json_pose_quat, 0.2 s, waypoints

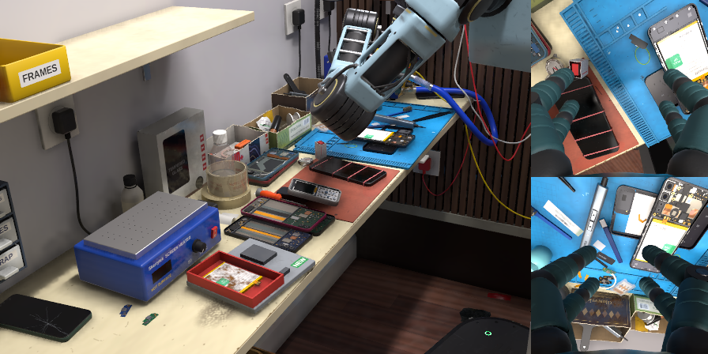R 438 -96 126, 15 8 -98, -49 87 0, 42, tips 19 -29 132, 19 29 132, -19 29 131, -19 -30 131. L 428 93 101, 23 -7 -97, -26 -97 1, 84, tips 18 49 131, 19 -51 131, -19 -52 131, -19 51 131. Base. Camera -528 1255 645, 66 -62 -42, -70 -71 -5
{"right": {"position": [0.438, -0.096, 0.126], "rotation": [0.084, -0.255, 0.963, 0.022], "gripper": 0.042, "thumb": [0.019, -0.029, 0.132], "index": [0.019, 0.029, 0.132], "middle": [-0.019, 0.029, 0.131], "ring": [-0.019, -0.030, 0.131]}, "left": {"position": [0.428, 0.093, 0.101], "rotation": [0.019, 0.984, -0.130, 0.120], "gripper": 0.084, "thumb": [0.018, 0.049, 0.131], "index": [0.019, -0.051, 0.131], "middle": [-0.019, -0.052, 0.131], "ring": [-0.019, 0.051, 0.131]}, "base": [0.000, 0.000, 0.000]}

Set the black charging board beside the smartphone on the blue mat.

{"right": {"position": [0.438, -0.097, 0.126], "rotation": [0.084, -0.255, 0.963, 0.023], "gripper": 0.041, "ring": [-0.019, -0.029, 0.131]}, "left": {"position": [0.447, 0.085, 0.088], "rotation": [0.002, 0.993, 0.036, 0.112], "gripper": 0.063, "thumb": [0.018, 0.039, 0.124], "index": [0.019, -0.039, 0.122], "middle": [-0.019, -0.039, 0.123], "ring": [-0.019, 0.039, 0.122]}}
